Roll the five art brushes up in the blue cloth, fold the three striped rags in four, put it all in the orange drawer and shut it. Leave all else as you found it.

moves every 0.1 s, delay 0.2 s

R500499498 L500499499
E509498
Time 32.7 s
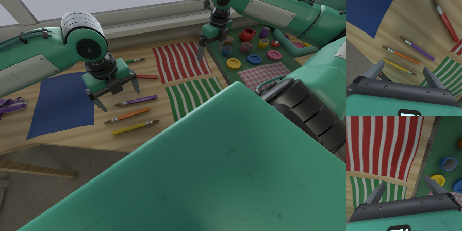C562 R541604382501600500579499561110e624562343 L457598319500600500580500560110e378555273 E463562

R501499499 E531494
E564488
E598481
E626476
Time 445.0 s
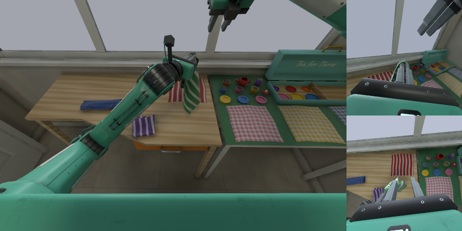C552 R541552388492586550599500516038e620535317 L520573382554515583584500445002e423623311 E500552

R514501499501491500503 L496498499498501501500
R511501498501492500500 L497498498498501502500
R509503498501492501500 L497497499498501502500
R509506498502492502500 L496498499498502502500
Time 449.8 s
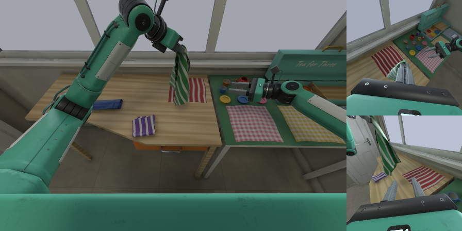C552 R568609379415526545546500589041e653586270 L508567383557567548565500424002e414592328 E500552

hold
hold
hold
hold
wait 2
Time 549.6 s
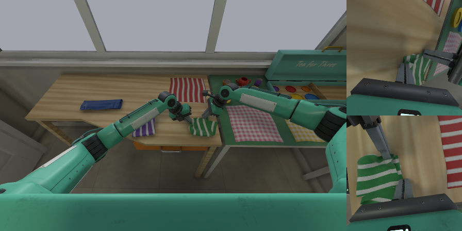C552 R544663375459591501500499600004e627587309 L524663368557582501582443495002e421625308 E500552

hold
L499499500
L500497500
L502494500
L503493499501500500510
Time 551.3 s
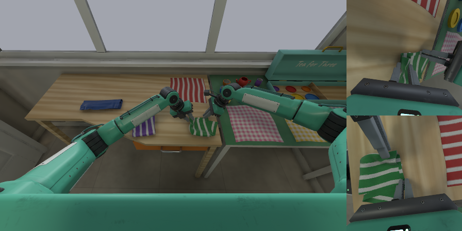C553 R546661374457590500500500600004e630587307 L524656368550587502587450495021e422621312 E500552

R509484492500499503500 L489484499501500511500
R509485492500499503500 L490484499501500511500
R508486492500500503500 L490486499501500510500
R507488493499500503500 L491487499501500509500
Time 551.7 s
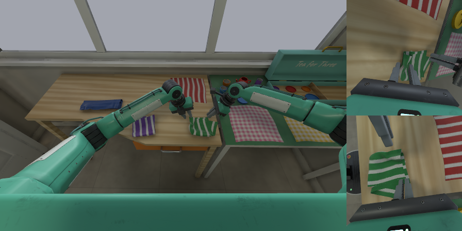C552 R550655371453589500499499600004e635584302 L519650368536593503593465494024e423615317 E500552

R505490495 L493491498500501507500
R503493496500500502500 L496494499500501504503
L497497499500500502500
hold
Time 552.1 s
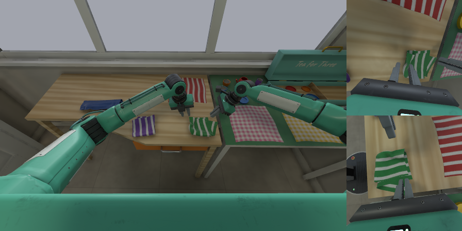C552 R553651369450587500499500600004e638583299 L517647368526596504596474494026e423611320 E500552

R499499499
hold
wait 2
R503498499500498498500 L502500499501503500500
R507497499500495497504 L504500500502505500500
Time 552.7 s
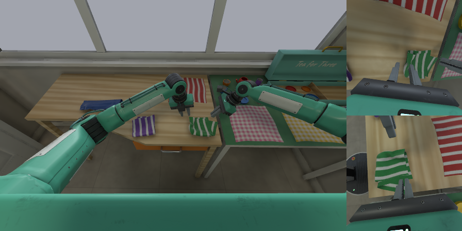C552 R553651369450587500499500600004e638583299 L517646368525597504597475494027e424611320 E500552

R510496499501493496500 L505500500502507500500
R512495498501491496500 L506501500503509499500
R514495497502490495500 L508501500503511499500
R515495497502489495504 L509502500504512499500
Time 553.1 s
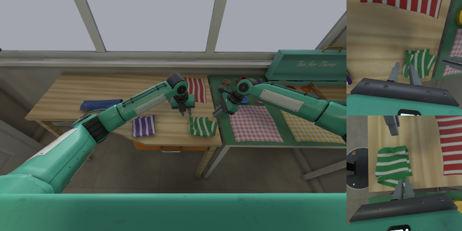C552 R557650368454589496490499600007e639582299 L519647368526596504595475484027e425611321 E500552

R516494498502488494500e500490504 L510501500504514500500
R517494498502488494500 L512502500505515500500
R518494498502487493500 L513502501505516499500
R518495497502486493503 L513502501505516499500
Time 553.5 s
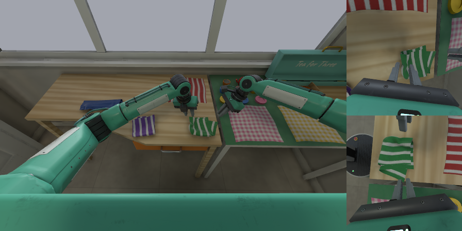C552 R565648368464593491471498596011e639578299 L524648368527596505589477461027e428609322 E500552

R517494498502485493500 L513501501505517499500
R517494498502485494500 L514502500505518499500
R516494498502486494500 L514503500506518499500e511493505
R515495497502486494504 L514503501506518499500
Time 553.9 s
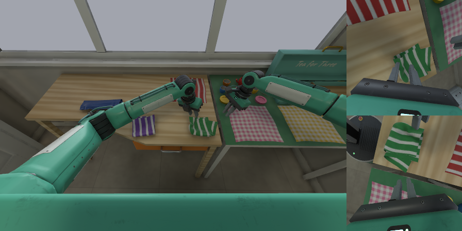C552 R572646367473596488454498589014e640576300 L529649369529596504578478441027e432608323 E500552

R513495497503486494500 L515502501506519499500
R511496497502487495500 L515502501506519500500
R508497498502487496500 L514502501506519500500
R505498498502487496503 L514502500505518499500
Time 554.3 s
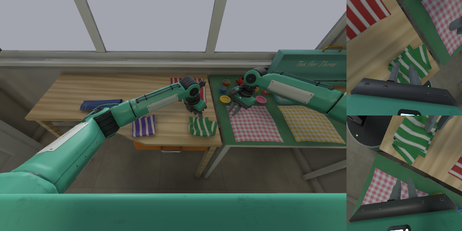C552 R578645367484598487435500576018e640574300 L537651370531595504556485419027e437605325 E500552

R503498498502488497500 L513502501505517499500
R502498498502488497500 L514502501505517499500
R502499498503488497500 L513502501505516499500
R502499498503487498500 L512502500505516499500
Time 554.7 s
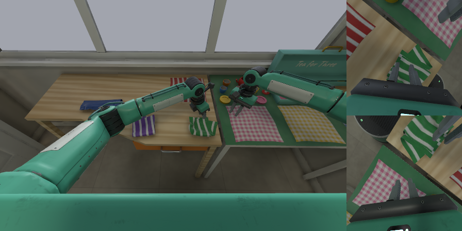C552 R580644366491599488423501563021e640573300 L543652371533594502534490406027e442604326 E500552

R502499498503487498500 L511501500505515499500
R502499498503486498504 L510501500504513500500
R501499498503486498500e500496501 L509501500504511500500
R501499498503487498500 L508501500504510500500
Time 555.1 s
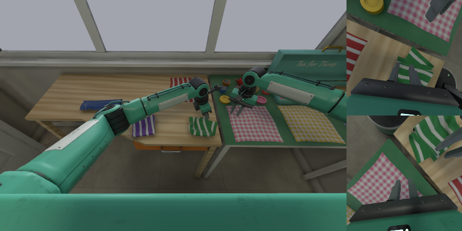C552 R581644366495599491413500549025e641572300 L547653371534594501516495401027e447603326 E500552

R501498498503489499500 L506501500503509499500
R500498498503490499500 L505500500502507499500
R501499498502491499500 L503499499501505500500
R500499498502492499503 L501499499501503500500
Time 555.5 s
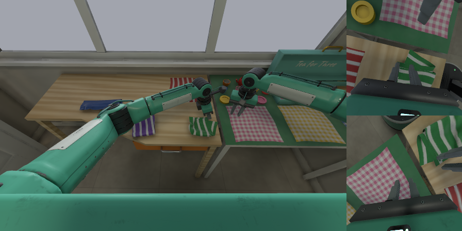C552 R581644365498600495405500532025e641571299 L550654372534594500502500400027e450602326 E500552

R500499499501494499500
R499499499501496500500
hold
hold
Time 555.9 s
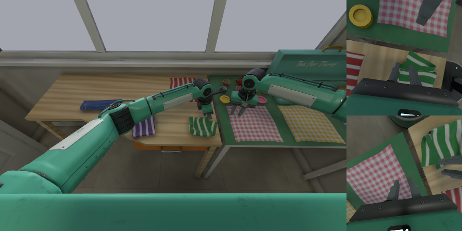C552 R582644365499600496403500525028e642571298 L551654372534594500500500400027e450602326 E500552

hold
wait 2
L499501499
L499504499
L499507498
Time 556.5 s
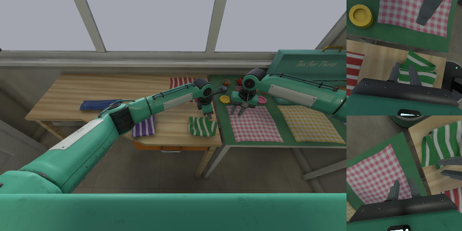C552 R582644365499600496403500525028e642571298 L551654372534594500500500400027e450602326 E500552

L499508498
L498509498
L498510498500500500503
L498509499
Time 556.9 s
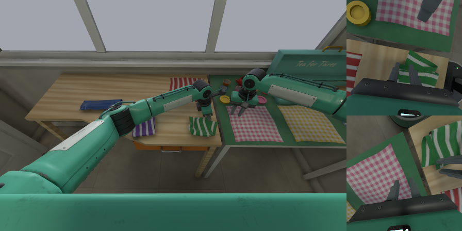C552 R582644365499600496403500525028e642571298 L550659371534594500500500400027e451603325 E500552

L499508499
L499506499
L499504499
hold
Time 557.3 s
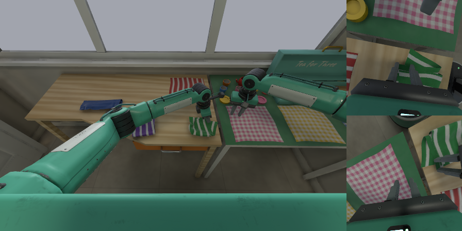C552 R582644365499600496403500525028e642571298 L550662371534594500500500400030e451605324 E500552

hold
hold
L499499499500500500497
L499499499500500500496
L499500499
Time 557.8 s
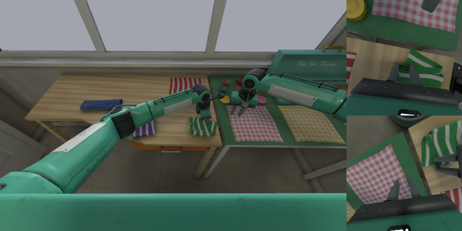C552 R582644365499600496403500525028e642571298 L550663371534594500500500400027e451605324 E500552

L499501499500500500503
L499503499
L499503499
L499503499
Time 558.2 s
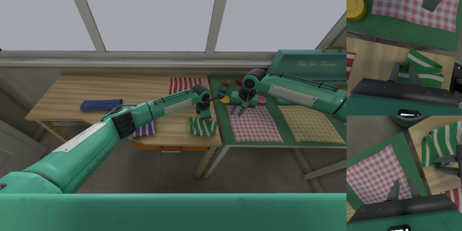C552 R582644365499600496403500525028e642571298 L550663372534594500500500400026e451605324 E500552

hold
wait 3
L499503499501500500493
hold
hold
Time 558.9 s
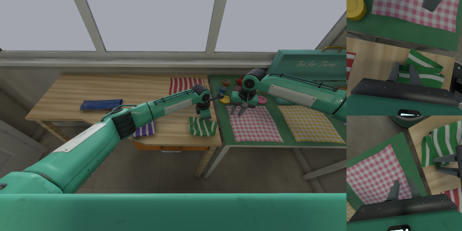C552 R582645365499600496403500525028e642571299 L550663372534594500500500400029e452606324 E500552

hold
L498502499500500500493
hold
hold
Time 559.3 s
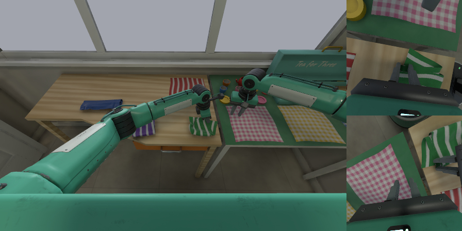C552 R582644365499600496403500525028e642571299 L550663372534594500500500400016e451606324 E500552

L499503500
L499503500500500500494
hold
L498502500501499500497
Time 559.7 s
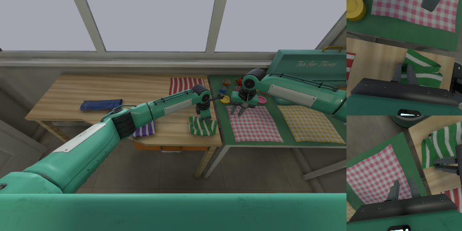C552 R582644365499600496403500525028e642571299 L550663372535594500500500400009e451606324 E500552

hold
L498503499
hold
hold
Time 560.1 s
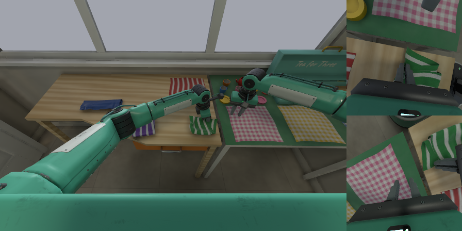C552 R582644365499600496403500525028e642571299 L550663372535594501501501400005e451606324 E500552

hold
L498502499500500501490
hold
L499503499
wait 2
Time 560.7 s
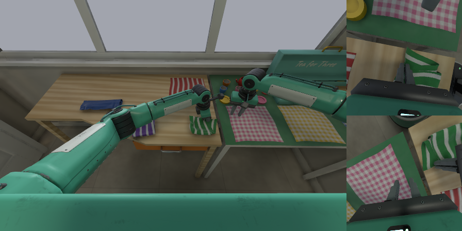C552 R582644365499600496403500525028e642571299 L550663371534594501500501400004e451606324 E500552

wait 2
L498501499
L498499499499500500500
L498497499
L498494499
L497492499
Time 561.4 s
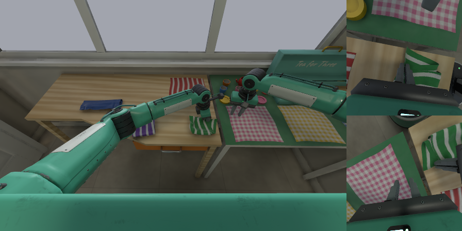C552 R582645365499600496403500525028e642571298 L550663371534594500500500400004e451606324 E500552

L497491499
L496491499
L495491499
L493490498
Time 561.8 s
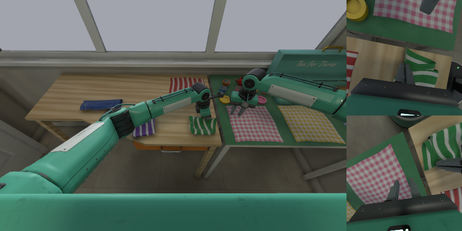C552 R582644365499600496403500525028e642571298 L549659371534594500500500400004e450605325 E500552

L493490497
L493490497
L493490497
L494492498
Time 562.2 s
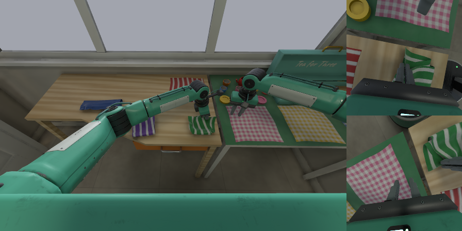C552 R582644365499600496403500525028e642571298 L547656370534594500501500400004e446604325 E500552

L496495498
L497497499
hold
L499499499
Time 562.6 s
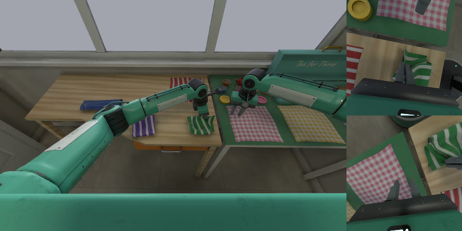C552 R582644365499600496403500525028e642571298 L545654370534594500500500400004e444604326 E500552

hold
R499498499500501500500
R498498500499504500500
R496499500498507501500
R494499501497509502500
R493499501497512502500
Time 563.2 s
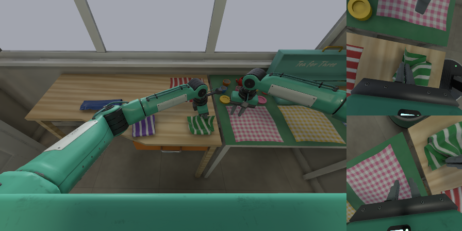C552 R581644365499600495404500529028e641571299 L545654370534594500500500400004e444604326 E500552

R493499501496514503500
R492499501495515503500
R491499502495516504500
R490499502495518504500
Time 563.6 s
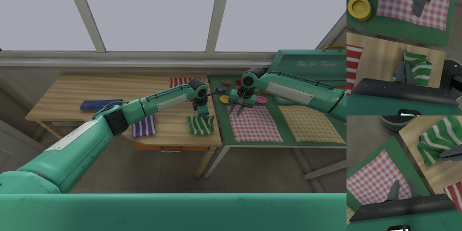C552 R579644366493599490412499547028e640573301 L545654370534594500500500400004e444604326 E500552

R490499502495518504500e496502504
R490498502495518505500e495501506
R490498502495518505500
R490499502495518505500
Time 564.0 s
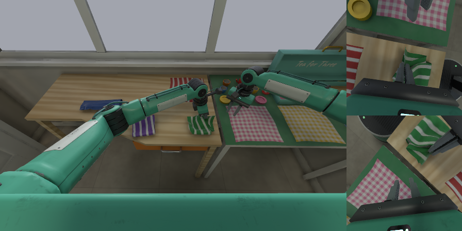C552 R575645367485598486425498566028e638574302 L545654370534594500500500400004e444604326 E500552

R490499501495517505500
R491499501495516505503
R491499501496515505500
R491499501497514505500
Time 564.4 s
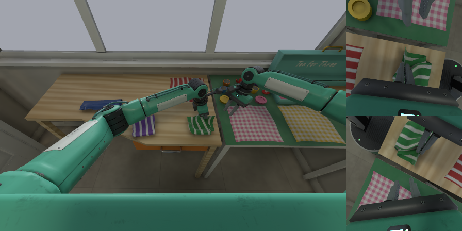C553 R572644368474595483444499583030e638575302 L545654370534594500500500400004e444604326 E500552

R492500500497512505500
R493501500498511505500
R492501500498511506500
R491502500498511507500
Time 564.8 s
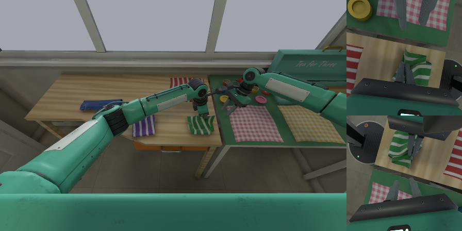C553 R568645369463592485463500593031e638577301 L545654370534594500500500400004e444604326 E500552

R491504499498511507500
R491505500499511507500
R491505500499511507500e502506495
R492505500499511507500e502505495
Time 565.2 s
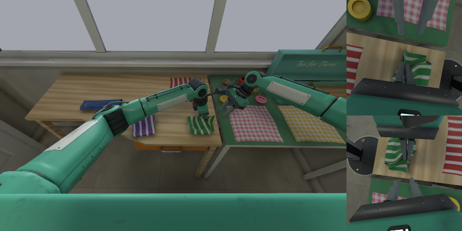C552 R565646369452587489478500598031e640580298 L545654370534594500500500400004e444604326 E500552

R493505500500510506500
R493505499500508506500
R493504499500507505500
R495504499500506504500
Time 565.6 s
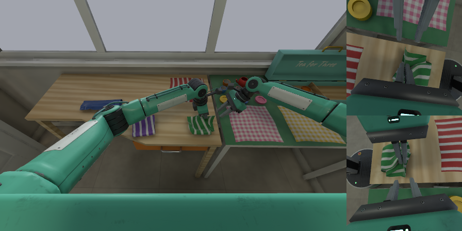C552 R562649370443582496492500600031e641583295 L545654370534594500500500400004e444604326 E500552

R496502500500504503500
R498501499500503502500
hold
R499499499
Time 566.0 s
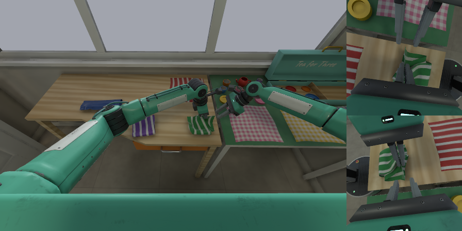C552 R560651370439579499499500600031e642584294 L545654370534594500500500400004e444604326 E500552

hold
hold
R497501499
R495504499
R493508499
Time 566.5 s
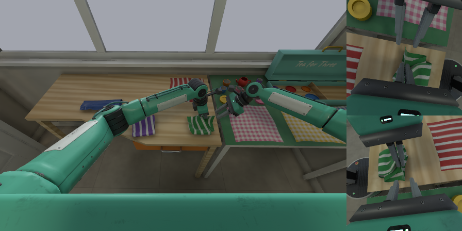C552 R560651370439579500499500600031e642584294 L545654370534594500500500400004e444604326 E500552

R492509499
R491509499
R492508499
R494506499
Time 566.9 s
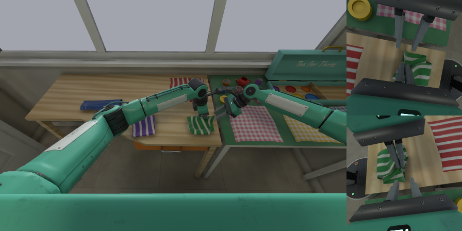C552 R558654370439579500499500600031e640587295 L545654370534594500500500400004e444604326 E500552

R495504499
hold
hold
R499498499500500500489
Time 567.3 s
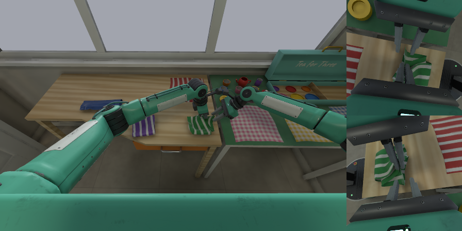C552 R556657369439579500499500600031e639588296 L545654370534594500500500400004e444604326 E500552

hold
hold
hold
R499499500500500500490
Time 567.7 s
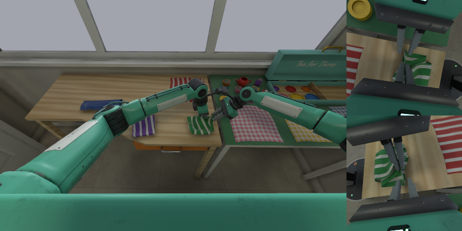C552 R555657369439579500499500600020e639588296 L545654370534594500500500400004e444604326 E500552

hold
R499499499
R500499499500500500490
hold
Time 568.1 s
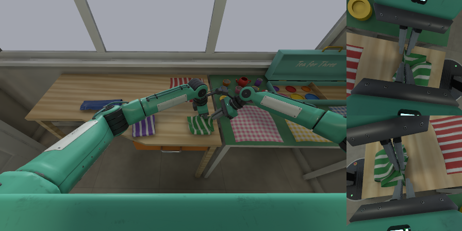C552 R555657370439579499499500600010e639588296 L545654370534594500500500400004e444604326 E500552

hold
R499499499
hold
hold
L499498499500500500509
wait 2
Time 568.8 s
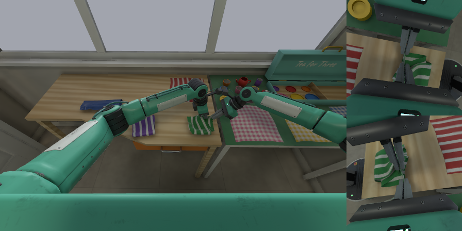C552 R556657370438579499499500600002e639588296 L545654370534594500500500400005e444604326 E500552

L499499499500500499509
hold
hold
hold
R500499499
